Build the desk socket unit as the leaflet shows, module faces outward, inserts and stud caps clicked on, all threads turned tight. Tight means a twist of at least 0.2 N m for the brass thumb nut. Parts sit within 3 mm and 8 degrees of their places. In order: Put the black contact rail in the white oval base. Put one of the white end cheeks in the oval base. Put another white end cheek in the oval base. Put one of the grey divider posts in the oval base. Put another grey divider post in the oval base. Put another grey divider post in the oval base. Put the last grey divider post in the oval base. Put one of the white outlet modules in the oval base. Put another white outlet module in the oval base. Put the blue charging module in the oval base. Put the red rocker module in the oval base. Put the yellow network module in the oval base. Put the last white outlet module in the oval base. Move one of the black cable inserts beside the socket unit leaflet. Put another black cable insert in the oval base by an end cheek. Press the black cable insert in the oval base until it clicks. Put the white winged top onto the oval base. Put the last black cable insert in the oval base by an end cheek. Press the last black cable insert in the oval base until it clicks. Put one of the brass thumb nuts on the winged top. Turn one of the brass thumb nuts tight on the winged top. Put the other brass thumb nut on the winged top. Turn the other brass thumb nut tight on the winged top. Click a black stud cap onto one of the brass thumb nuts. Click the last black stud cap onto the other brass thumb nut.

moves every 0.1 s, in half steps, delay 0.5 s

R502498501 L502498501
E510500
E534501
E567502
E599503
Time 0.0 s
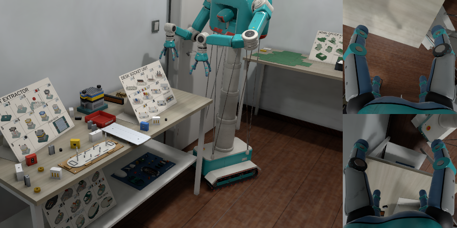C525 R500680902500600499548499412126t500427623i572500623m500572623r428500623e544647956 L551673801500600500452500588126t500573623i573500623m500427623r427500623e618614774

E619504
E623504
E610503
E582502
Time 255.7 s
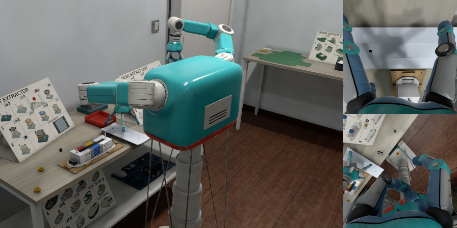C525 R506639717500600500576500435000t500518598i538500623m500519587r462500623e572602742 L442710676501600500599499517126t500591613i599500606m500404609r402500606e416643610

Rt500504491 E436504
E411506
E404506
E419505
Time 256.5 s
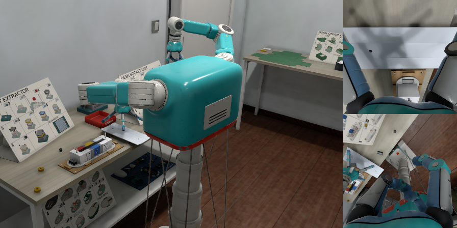C525 R506639717500600500576500435000t500518598i538500623m500519587r462500623e572602742 L442710676501600500599499517126t500604600i604500600m500396600r396500600e416643610

hold
Rt500505491
hold
Rt500505492 L499504498
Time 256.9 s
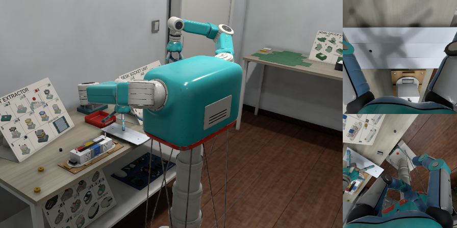C525 R506639717500600500576500435000t500518598i538500623m500519587r462500623e572602742 L442710676501600500599499517126t500604600i604500600m500396600r396500600e416643610

L497522495501500502500
Rt500504491 L495540496
L498550497501500502500
L499548498
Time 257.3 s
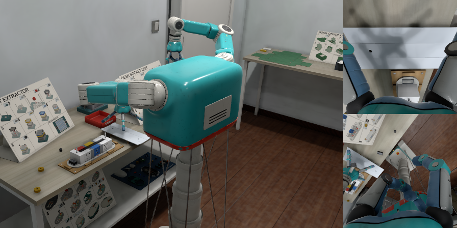C525 R506639717500600500576500435000t500518598i538500623m500519587r462500623e572602742 L442710676501600500599499517126t500604600i604500600m500396600r396500600e416643610

L499536498
L502520499
Rt500505492
L502500499
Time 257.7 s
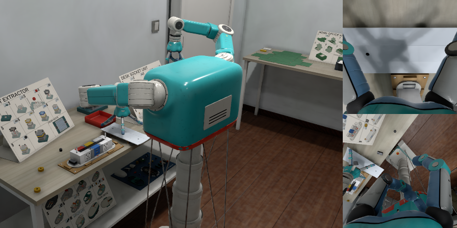C525 R506639717500600500576500435000t500518598i538500623m500520587r462500623e572602742 L441717676500600500599500517126t500604600i604500600m500396600r396500600e417646609

Rt500505491
Rt500504491
Lt500497504i494500506m500506506r506500506
Lt500489509i488500511m500512511r512500511
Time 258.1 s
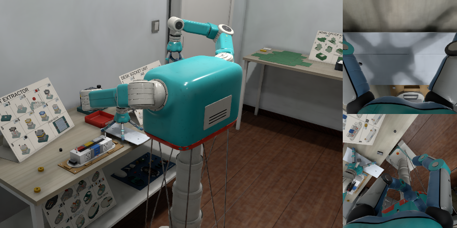C525 R506639717500600500576500435000t500518598i538500623m500519587r462500623e572602742 L441724675500600501599500517126t500604600i604500600m500396600r396500600e419650609

Li490500509m500510509r510500509
Rt500504492 Lt500489508i496500503m500504503r504500503
Lt500491506i501500498m500499498r497500496
Rt500504491 Lt500492506i513500487m500489489r486500486
Li514500486m500486486
Lt500496503
